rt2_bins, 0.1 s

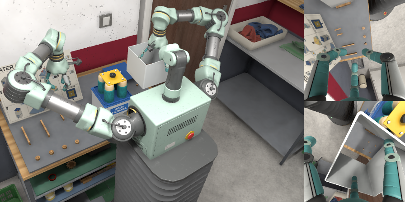R 357 -188 1203, 0 1 -100, 100 -3 0, 142, tips 0 -98 136, 73 43 147, -73 43 147. L 455 271 1154, 0 1 -100, -97 -25 0, 43, tips 0 30 146, 25 -15 146, -26 -14 146. Base. Camera -560 614 2065, 54 -49 -68, -58 -81 11

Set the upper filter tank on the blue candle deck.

0 135 145 134 128 128 128 0 128 128 128 128 128 128 128 128 128 128 128 128 128 128 128 177 128 128 128 128 128 128 128 128 128 128 128 128
